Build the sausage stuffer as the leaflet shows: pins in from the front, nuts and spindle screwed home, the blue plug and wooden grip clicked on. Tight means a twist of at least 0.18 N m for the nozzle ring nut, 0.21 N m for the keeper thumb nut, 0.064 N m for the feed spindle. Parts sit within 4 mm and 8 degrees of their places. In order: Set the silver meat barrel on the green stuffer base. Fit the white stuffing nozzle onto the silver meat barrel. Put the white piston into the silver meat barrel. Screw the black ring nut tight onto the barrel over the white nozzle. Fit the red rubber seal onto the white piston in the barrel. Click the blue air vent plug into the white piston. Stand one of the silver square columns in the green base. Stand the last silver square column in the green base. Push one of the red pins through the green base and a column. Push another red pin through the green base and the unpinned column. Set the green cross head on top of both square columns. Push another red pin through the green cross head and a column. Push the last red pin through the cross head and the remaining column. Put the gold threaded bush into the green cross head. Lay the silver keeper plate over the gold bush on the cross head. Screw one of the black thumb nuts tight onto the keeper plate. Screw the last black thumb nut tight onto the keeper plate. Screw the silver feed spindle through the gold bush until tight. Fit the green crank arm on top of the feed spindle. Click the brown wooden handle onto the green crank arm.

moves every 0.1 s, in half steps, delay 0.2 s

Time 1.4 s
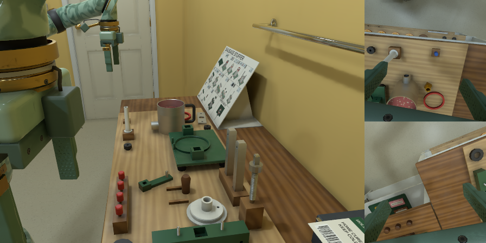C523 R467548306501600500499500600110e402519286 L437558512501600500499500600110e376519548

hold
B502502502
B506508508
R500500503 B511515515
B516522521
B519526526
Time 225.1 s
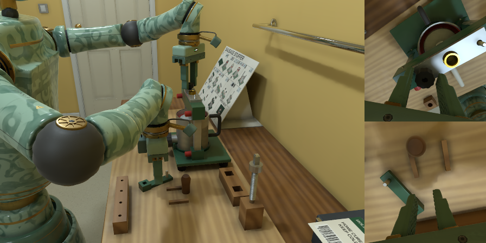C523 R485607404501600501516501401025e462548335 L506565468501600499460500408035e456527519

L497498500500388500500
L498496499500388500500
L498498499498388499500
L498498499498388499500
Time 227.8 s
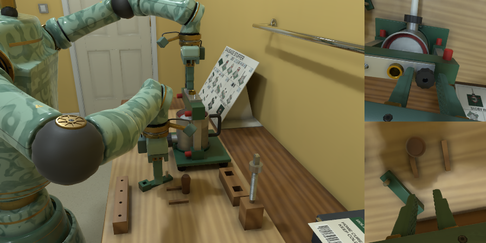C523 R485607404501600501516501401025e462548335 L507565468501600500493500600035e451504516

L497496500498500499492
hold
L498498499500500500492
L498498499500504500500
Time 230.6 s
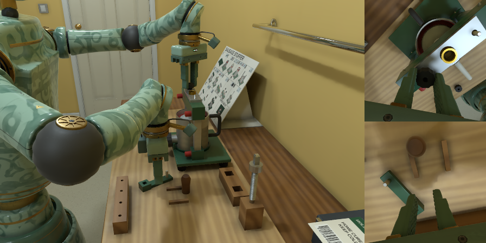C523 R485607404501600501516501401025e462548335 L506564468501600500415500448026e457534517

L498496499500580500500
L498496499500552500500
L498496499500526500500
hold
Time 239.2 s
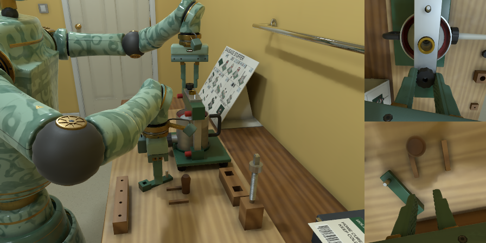C523 R485607404501600501516501401025e462548335 L506565468501600499400501504025e458538515

hold
hold
hold
L497498500500496500500
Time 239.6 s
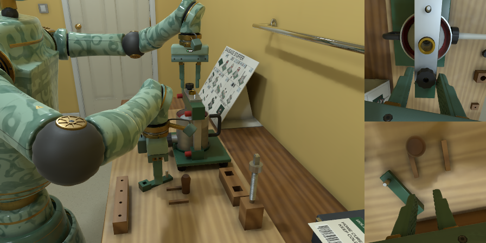C523 R485607404501600501516501401025e462548335 L507565468500600499400500504035e458538515

L497498500500482500500
L498498499500464500500
L500498500500436500500
L500498500500410500500
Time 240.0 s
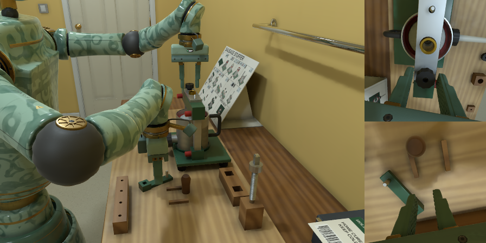C523 R485607404501600501516501401025e462548335 L506565468500600499400500495035e458538515

L497500500498398499500
L499498502498394499500
L500498500500394500500
L498498499500392500500e496474505
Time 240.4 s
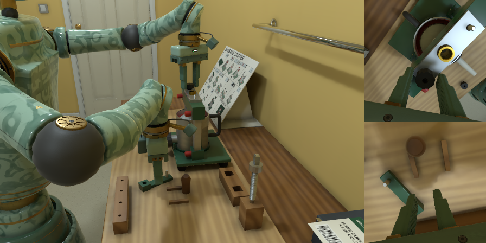C523 R485607404501600501516501401025e462548335 L507565468501600499432500426035e457531518

L498498499500392500500
L499498502499394502500
L499498502498392499500
L499498502498392499500
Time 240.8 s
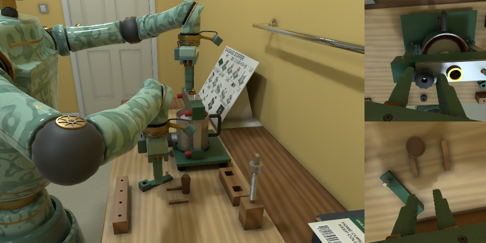C523 R485607404501600501516501401025e462548335 L507565468501600499507499400035e456525519

L498498499499394502500
L498498499499394502500
L498500499500394500500
L499498502500394500500
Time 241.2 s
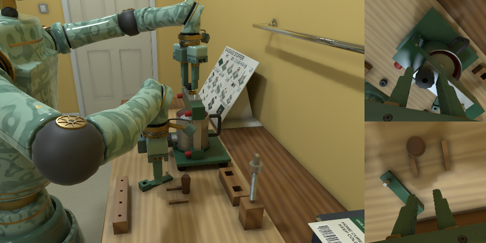C523 R485607404501600501516501401025e462548335 L507565468501600499577499437035e455518519

L497498500500394500500
L498498499500394500500e491466492
L498498499499394502500
L499498502499394502500
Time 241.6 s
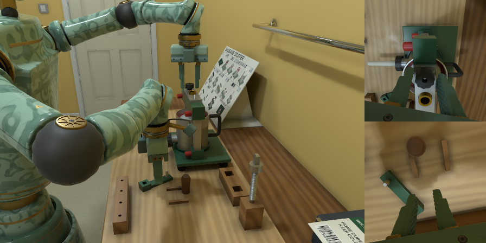C523 R485607404501600501516501401025e462548335 L507565468501600500599499513035e453511518

L499500502500394500500e489466488
L500498500500392500500e490474490
L498498499498392499500e498494499
L500500500500394500500e497498500
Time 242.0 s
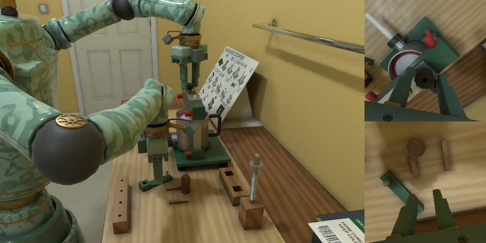C523 R485607404501600501516501401025e462548335 L507565468501600500559499581035e451504516

L499496502499396502500e498496499
L496498499499402502500e499500502
L499498502500424500500
L500500500500450500500e500504503
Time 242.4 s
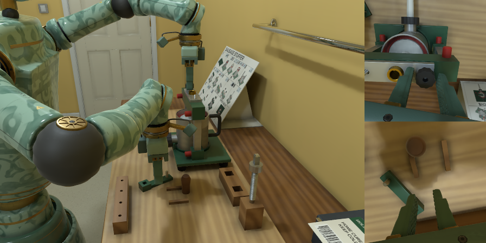C523 R485607404501600501516501401025e462548335 L507565468501600499486501599035e451504516

L500498500500474500500
hold
hold
hold
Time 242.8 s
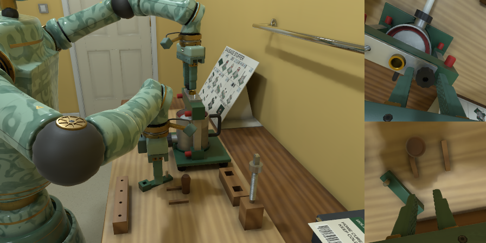C523 R485607404501600501516501401025e462548335 L507565468501600499463501593035e451504516

hold
hold
L498502499
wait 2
L499498502
hold
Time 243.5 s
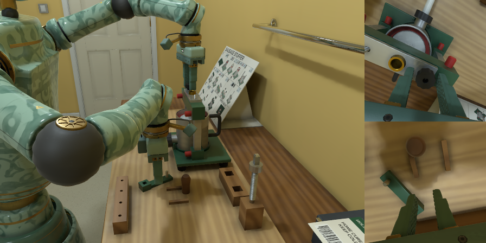C523 R485607404501600501516501401025e462548335 L507565468501600499463501593035e451505516

L499498502498500499492
L498496499
L497494500501500498500
L497494500501500498492
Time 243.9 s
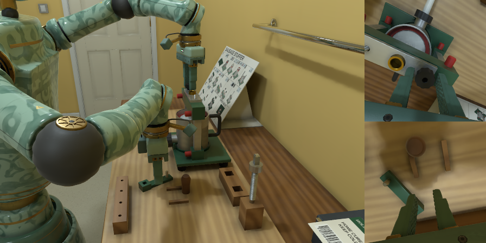C523 R485607404501600501516501401025e462548335 L507565468501600499463502593028e451505516

hold
L498496499500500500492
L498496499500504500500
L497496500500520500500
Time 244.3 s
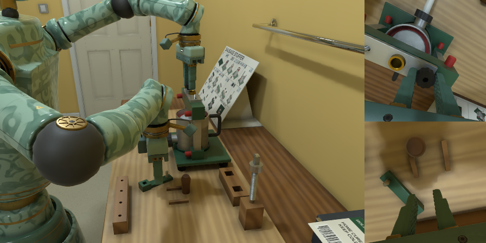C523 R485607404501600501516501401025e462548335 L507565468502600499463501593027e451504516

L497496500500542500500
L498496499500574500500
L498496499500598500500
L499496502501610498500
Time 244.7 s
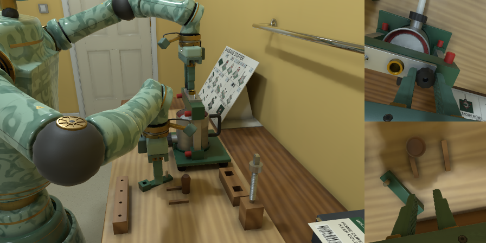C523 R485607404501600501516501401025e462548335 L507565468501600499495501600027e452507518

L499496502501614498500
L497496500500614500500
L498496499500616500500
L498496499501616498500
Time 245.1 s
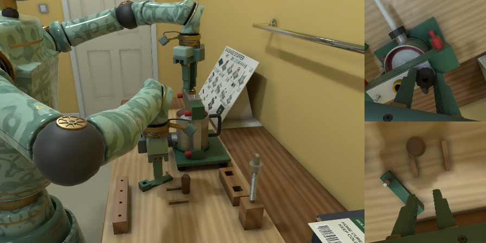C523 R485607404501600501516501401025e462548335 L507565468501600499571500570027e454515520

L498496499501614498500
L497496500501616498500
L497496500501616498500
L498496499501614498500
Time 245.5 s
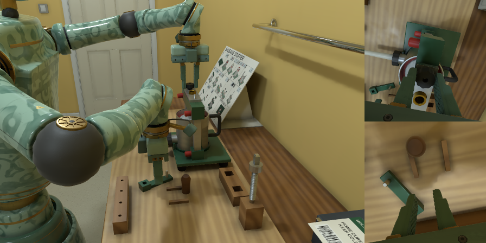C523 R485607404501600501516501401025e462548335 L507565468501600499599498490027e456523520

L497496497500616500500
L498496499500616500500
L498496499501614498500
L498496499501614498500
